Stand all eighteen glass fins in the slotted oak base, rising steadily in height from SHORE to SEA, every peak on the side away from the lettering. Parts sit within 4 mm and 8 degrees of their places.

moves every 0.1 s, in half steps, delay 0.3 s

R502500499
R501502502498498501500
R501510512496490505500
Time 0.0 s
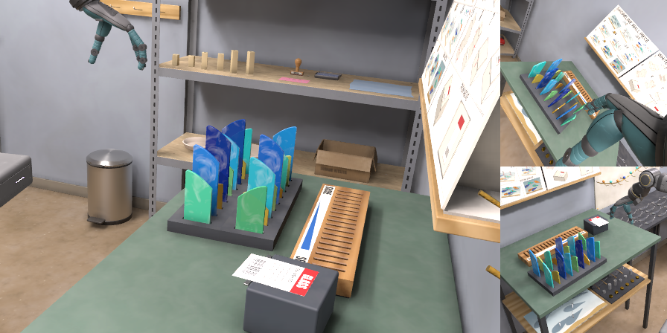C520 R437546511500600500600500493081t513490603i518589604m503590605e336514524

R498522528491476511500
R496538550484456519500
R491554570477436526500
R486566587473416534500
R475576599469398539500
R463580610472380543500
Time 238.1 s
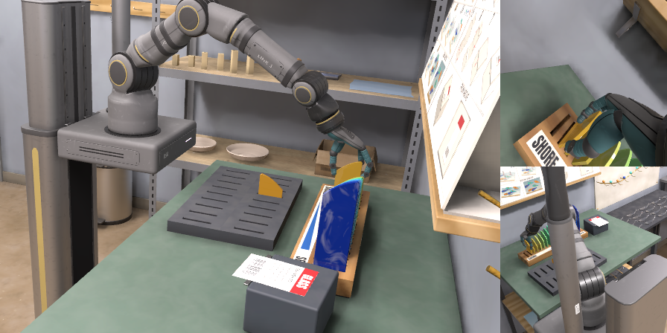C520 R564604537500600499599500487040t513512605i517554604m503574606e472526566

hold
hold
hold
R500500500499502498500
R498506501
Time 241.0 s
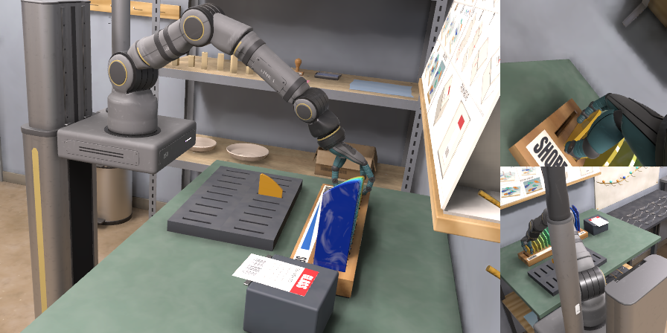C520 R566613536502600499599498485041t513511605i517554604m504575606e474530564

Rt500492500i500513502m500508500
Rt500491500i500520502m500509500
Ri500518501m500505500
Rm500500499
R502494499t500495500i500508500m499502500
R503486498i500506500m499502500
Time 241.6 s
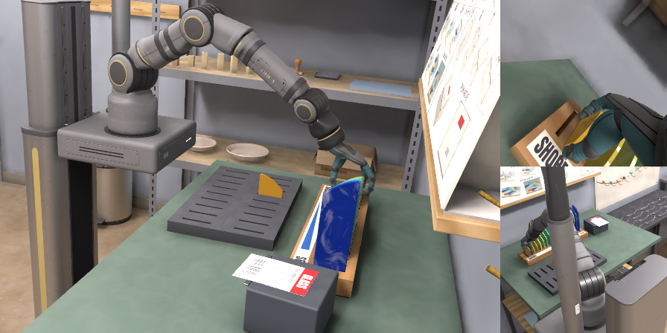C520 R566613536502600499599498485060t513503605i517568606m504583606e474530564

R508476494500506500500m499500500
R513466491500516500500m500497500
R519462486500528500500
R525460480500540500500
R526462479500548500500
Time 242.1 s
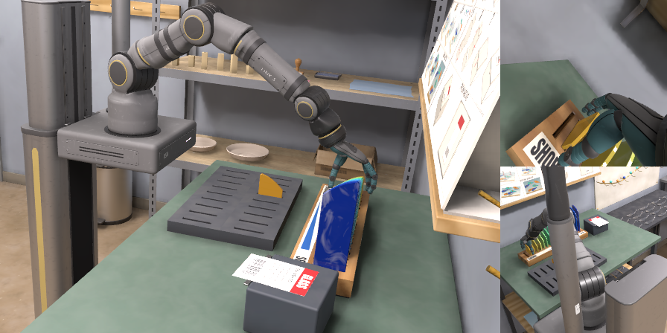C520 R566611536502600499599498484075t512496605i518582606m503586606e474530565

R524464478498552501500
R519464479498554501500
R513466481499556498500
R506468484499556498500
R498470487499556498500
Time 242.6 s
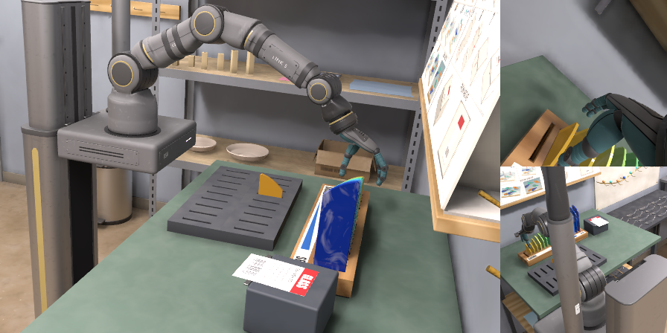C520 R571604533501600499591499459074t512496605i518582606m503583606e480531575

R490472490498556501500
R484478492500556500500
R478482494500556500500
R474486494500556500500
R468490496500556500500
